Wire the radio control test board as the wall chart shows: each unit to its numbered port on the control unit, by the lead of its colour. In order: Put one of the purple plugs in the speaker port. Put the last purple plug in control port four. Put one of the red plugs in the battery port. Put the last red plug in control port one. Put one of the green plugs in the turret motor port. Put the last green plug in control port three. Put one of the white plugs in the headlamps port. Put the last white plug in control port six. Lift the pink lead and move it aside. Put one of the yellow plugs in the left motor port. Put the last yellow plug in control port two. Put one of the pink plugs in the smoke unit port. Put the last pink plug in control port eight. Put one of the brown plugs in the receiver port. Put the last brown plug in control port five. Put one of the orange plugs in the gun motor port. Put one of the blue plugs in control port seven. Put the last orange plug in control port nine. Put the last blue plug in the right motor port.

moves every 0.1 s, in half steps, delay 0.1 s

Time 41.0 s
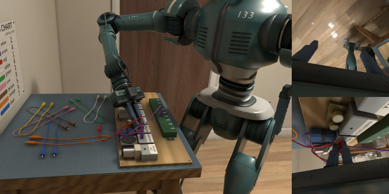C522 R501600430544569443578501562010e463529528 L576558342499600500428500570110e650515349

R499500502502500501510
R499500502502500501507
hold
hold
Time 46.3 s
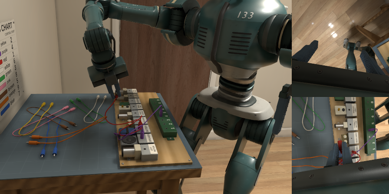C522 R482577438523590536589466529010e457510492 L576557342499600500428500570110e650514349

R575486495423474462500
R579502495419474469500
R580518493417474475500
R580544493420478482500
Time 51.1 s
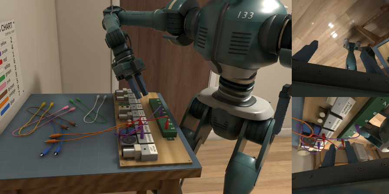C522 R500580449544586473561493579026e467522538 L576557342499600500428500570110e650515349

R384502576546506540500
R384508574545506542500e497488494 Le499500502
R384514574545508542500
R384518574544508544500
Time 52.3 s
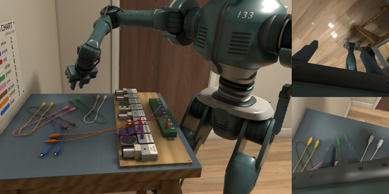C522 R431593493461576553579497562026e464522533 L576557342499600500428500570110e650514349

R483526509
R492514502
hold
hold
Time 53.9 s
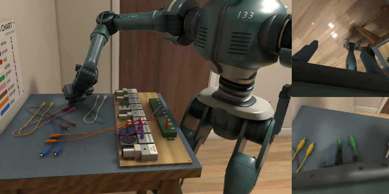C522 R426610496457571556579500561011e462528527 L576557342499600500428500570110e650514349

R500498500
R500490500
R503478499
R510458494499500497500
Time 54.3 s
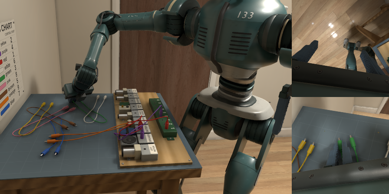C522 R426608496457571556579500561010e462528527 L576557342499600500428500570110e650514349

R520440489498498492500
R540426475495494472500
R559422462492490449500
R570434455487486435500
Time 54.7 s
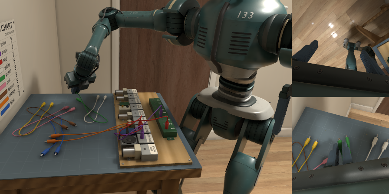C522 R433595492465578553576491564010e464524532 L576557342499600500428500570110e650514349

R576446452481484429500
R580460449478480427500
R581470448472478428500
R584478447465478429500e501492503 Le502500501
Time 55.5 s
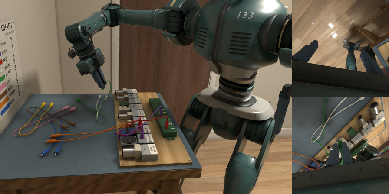C522 R467582471543589515526472593010e465520535 L576557342499600500428500570110e650514349

R588526452448486449500
R579540460461490464500
R567548472475496479500
R547544483487498490500
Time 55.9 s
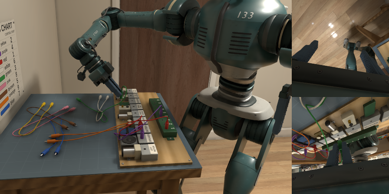C522 R484588462568573495511497599010e466524535 L576557342499600500428500570110e650514349

R525532493
R513522498
R507514500
hold
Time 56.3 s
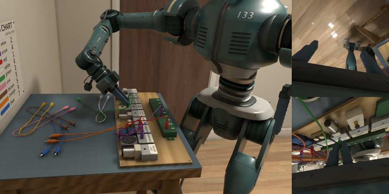C522 R490594461570571492511500599010e465526534 L576557342499600500428500570110e650514349

hold
hold
hold
hold
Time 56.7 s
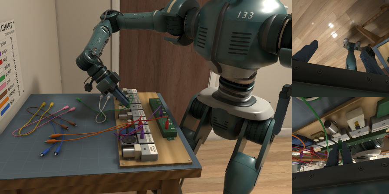C522 R490595461570571492511500599010e465526534 L576557342499600500428500570110e650514349

hold
hold
hold
R508502498
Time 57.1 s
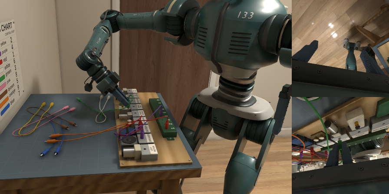C522 R490595461570571492511500599010e465526534 L576557342499600500428500570110e650514349

R517502498
R524502498499500497500
R525504496
R524508495
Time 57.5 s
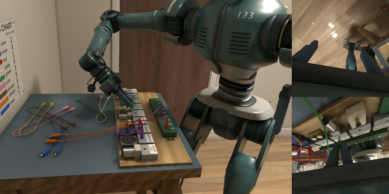C522 R494595460571570492511500599010e465527534 L576557342499600500428500570110e650514349

R518510497
R510510499
R504510500
R500512500e495494493
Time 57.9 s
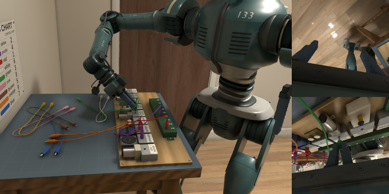C522 R497597460571570492511500599010e465527533 L576557342499600500428500570110e650514349

R498516499e495496493
R498520499
R500524500
hold
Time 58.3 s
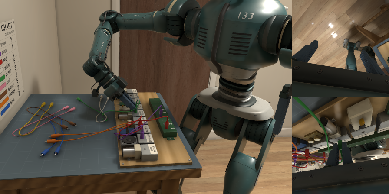C522 R497599460572569492511500599010e464527532 L576557342499600500428500570110e650515349

hold
R499506502
R499500502
hold
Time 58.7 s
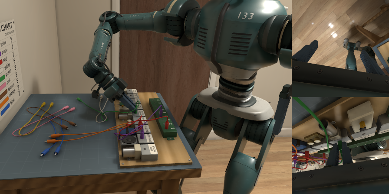C522 R497600460571569492511501599010e464528532 L576557342499600500428500570110e650515349

hold
R498500499500500500510
R498500499500500500507
hold
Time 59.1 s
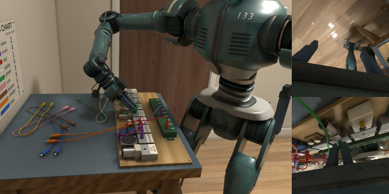C522 R497600460571570492511501599016e464527532 L576557342499600500428500570110e650515349

hold
R497496501
R492490502
R480480502
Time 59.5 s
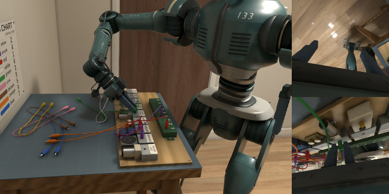C522 R496599460571570492511501599017e464527532 L576557342499600500428500570110e650515349

R468468503
R460450509502500504500
R455430518508502507500
R445428531520504518509
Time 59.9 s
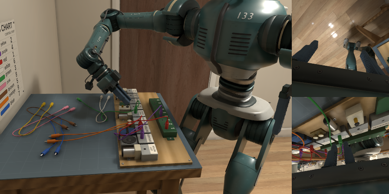C522 R489591461570571492511500599017e465525534 L576557342499600500428500570110e650515349

R433444544537508533500
R422466554546512545500
R415482559551516552500
R416496562548520558500
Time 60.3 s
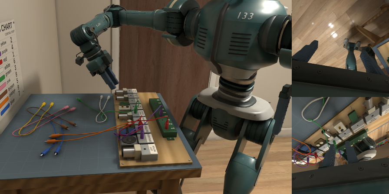C522 R474580471549587509521479595026e467521538 L576557342499600500428500570110e650515349

R417506560545520563500
R417516560539520564500
R417522560535520567500e501498505
R418528561532520569500e502500508
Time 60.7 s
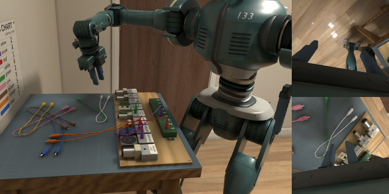C522 R457582483511594532547467581026e468520539 L576557342499600500428500570110e650515349

R420534558525520572500e504504505
R424542555521518572500
R430548554517514570500
R443550543511510557500
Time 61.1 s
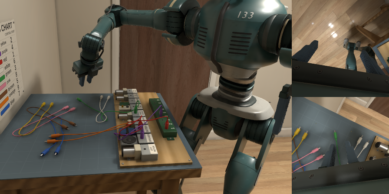C522 R440589496471582549571484568026e468521540 L576557342499600500428500570110e650514349

R462548529506504538500
R479540516502500520500
R493526505500500507500
R497514501501500503500
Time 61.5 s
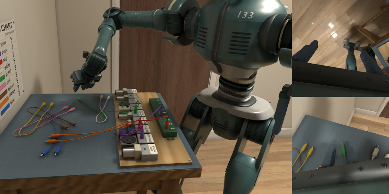C522 R433598501454571553576500565026e468524539 L576557342499600500428500570110e650514349

hold
R500502500
hold
hold
R502516501500498500495
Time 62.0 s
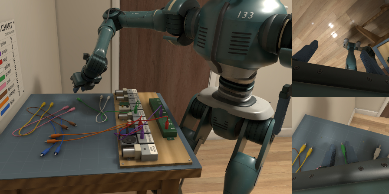C522 R433599501454571554576500566026e467525538 L576557342499600500428500570110e650514349

R502532504
R501544503500498500500
R499546502
R500536500
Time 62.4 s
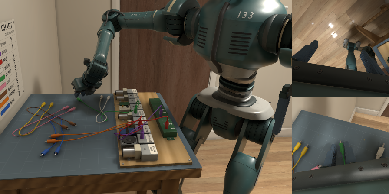C522 R433606502453571553575500567021e467526537 L576557342499600500428500570110e650514349

R501520498
R502508501
R500502500500500500479
R500500500
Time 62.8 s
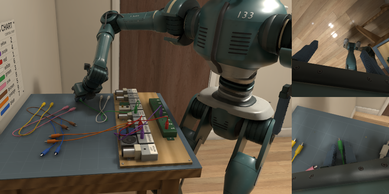C522 R433610502453571553575500567021e466528535 L576557342499600500428500570110e650514349

hold
R500500500
R500498500
R500490500
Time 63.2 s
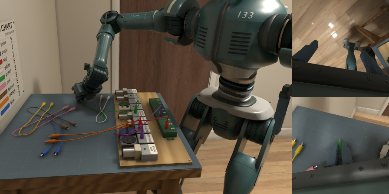C522 R433610502453571553575500567010e466528535 L576557342499600500428500570110e650514349

R501478498
R511460493499500497500
R525442485500498493500
R547430467496496475500
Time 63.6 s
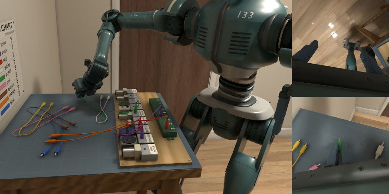C522 R435604501454572552574499567010e466526537 L576557342499600500428500570110e650514349

R568428454495494458500
R581436443491490444500
R587448437487486439500e491480488
R592460433483484437500 Le498506499
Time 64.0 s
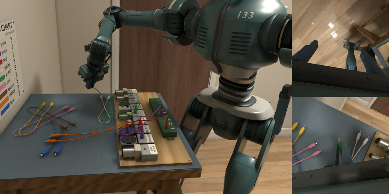C522 R449589490476586546567480572010e467523539 L576557342499600500428500570110e650514349

R595470432480484435500
R596478431475482435500
R596482431470482436500e489492482
R597488432466482439500
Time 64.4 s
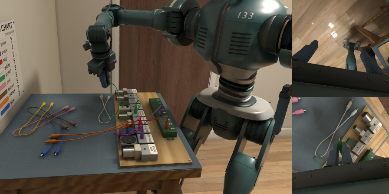C522 R469583476512594531544467583010e465521535 L576557342499600500428500570110e650515349

R598494430464484442500
R600502431460484445500
R600508431457484447500
R601518434455488451500
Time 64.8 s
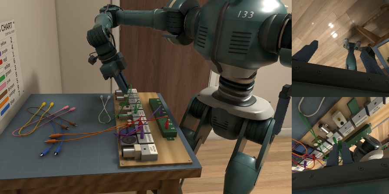C522 R490582462548587510521477595010e464521532 L576557342499600500428500570110e650514349

R599528437458490457500
R586538451469494470500e490522473
R569544464482498483500e489522471
R545540478491500492500
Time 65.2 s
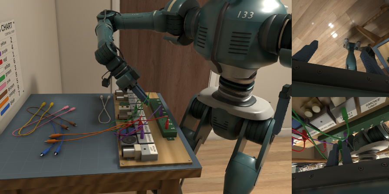C522 R509588451569572494511498599010e462526527 L576557342499600500428500570110e650515349

R527532490
R514520496
R507512500
R503506499
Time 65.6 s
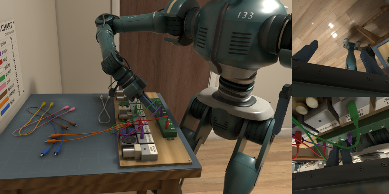C522 R515594449570571492511501599010e461530524 L576557342499600500428500570110e650515349

hold
hold
hold
R504484500
R509468501
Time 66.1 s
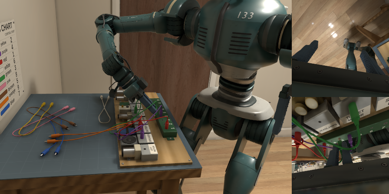C522 R515595449570571492511500599010e461530523 L576557342499600500428500570110e650515349

R520464498
R531474495499500497500
R531506495
R523534497
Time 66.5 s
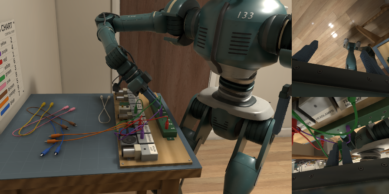C522 R519588448570570492511500599010e461529523 L576557342499600500428500570110e650515349

R513544498
R503538499
R500524500
R500514500
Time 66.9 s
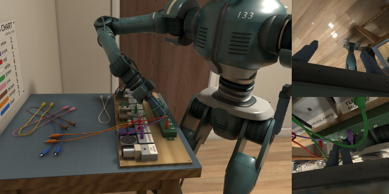C522 R522596448571570492511500599010e460533521 L576557342499600500428500570110e650515349

R500514500
R500518500
R500522500
R500524500e497500489
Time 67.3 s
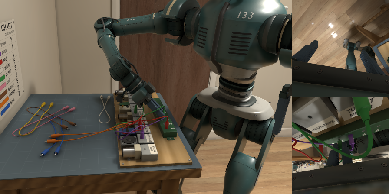C522 R522598448571569492511501599010e461534520 L576557342499600500428500570110e650515349

Re498500492
hold
R500508500
R500502500
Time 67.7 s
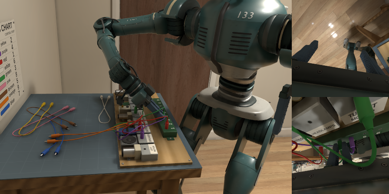C522 R522600448572569492511501599010e460534519 L576557342499600500428500570110e650515349

hold
hold
R500502500501500503510
R500502500502500501508
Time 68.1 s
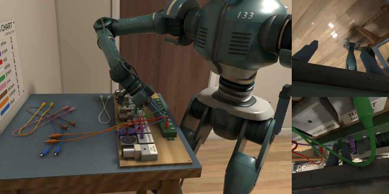C522 R522600448571570492511501599010e460533519 L576557342499600500428500570110e650515349

R500500500500500500500
hold
hold
hold
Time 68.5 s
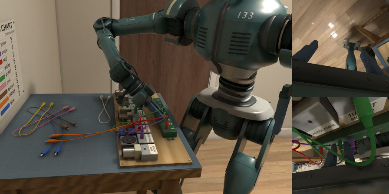C522 R522600448571570492511500599018e460533519 L576557342499600500428500570110e650515349

hold
R493494500
R485486503
R472472505
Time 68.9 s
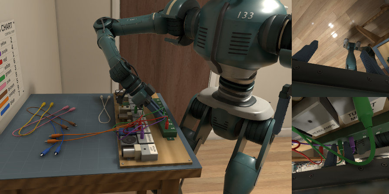C522 R522599448571570492511500599018e460533520 L576557342499600500428500570110e650515349

R463460508502500501500
R457438519508502502500
R453426533518506506508
R442434552536514514500
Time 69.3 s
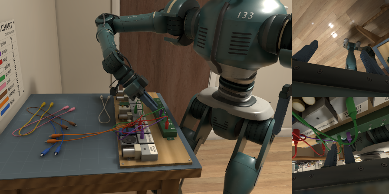C522 R514591450570571493512498599018e461529525 L576557342499600500428500570110e650515349

R433456568552522521500
R428476576559528525500
R426490580561532531500
R425498581561532535500
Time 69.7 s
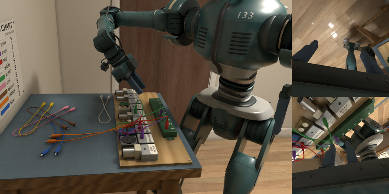C522 R500580463560580508528470591026e464523533 L576557342499600500428500570110e650515349

R425504581559534539500
R428512581554534543500
R428518581552534546500
R428522581547536550500
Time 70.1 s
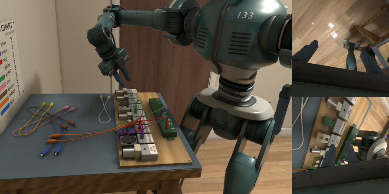C522 R485580480542586530559449563026e467521538 L576557342499600500428500570110e650515349

R429526579543536553500
R431532580541534556500
R433538577538532559500
R436544574532532560500
